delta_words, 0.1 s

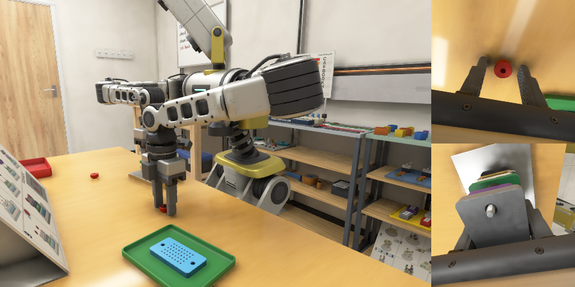R -190 243 780, 0 100 0, 65 0 76, 53. L -119 275 561, 0 100 0, 69 0 -72, 44. Base. Camera 290, 0 22 98, 100 0 0

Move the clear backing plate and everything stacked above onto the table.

R up 17 close 10 L up 19 cw 1 B500500500
